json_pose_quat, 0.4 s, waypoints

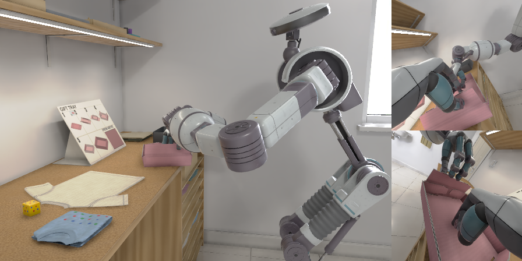R 694 -87 20, 10 28 -95, 36 88 30, 0, tips 30 55 100, 28 50 149, 8 54 93. L 630 17 111, 14 -51 -85, -24 82 -53, 40, tips 22 -24 153, 30 -82 153, 6 -88 154. Base. Camera 310 1510 428, 16 -97 -17, -99 -16 0
{"right": {"position": [0.694, -0.087, 0.020], "rotation": [0.023, 0.190, 0.970, 0.149], "gripper": 0.000, "thumb": [0.030, 0.055, 0.100], "index": [0.028, 0.050, 0.149], "middle": [0.008, 0.054, 0.093]}, "left": {"position": [0.630, 0.017, 0.111], "rotation": [0.034, -0.134, 0.952, -0.273], "gripper": 0.040, "thumb": [0.022, -0.024, 0.153], "index": [0.030, -0.082, 0.153], "middle": [0.006, -0.088, 0.154]}, "base": [0.000, 0.000, 0.000]}

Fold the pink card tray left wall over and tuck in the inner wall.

{"right": {"position": [0.695, -0.088, 0.011], "rotation": [0.024, 0.191, 0.970, 0.147], "thumb": [0.030, 0.055, 0.099], "index": [0.027, 0.049, 0.149], "middle": [0.008, 0.054, 0.094]}, "left": {"position": [0.633, 0.010, 0.109], "rotation": [0.035, -0.134, 0.952, -0.272], "gripper": 0.034, "thumb": [0.022, -0.029, 0.153], "index": [0.030, -0.084, 0.154], "middle": [0.006, -0.086, 0.154]}}
